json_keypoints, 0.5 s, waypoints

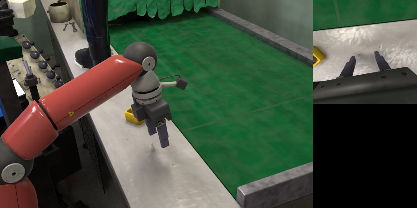R 441 75 860, 13 2 -99, 13 -99 0, 56. Camera 201 -648 1394, 28 82 -50, 93 -35 -7
{"arm": {"points": [425.8, 72.3, 978.5, 436.4, 112.3, 859.6, 446.4, 36.8, 859.5]}}

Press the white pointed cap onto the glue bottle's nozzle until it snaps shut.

{"arm": {"points": [409.3, 83.1, 977.9, 421.8, 123.2, 859.2, 433.5, 48.0, 859.4]}}
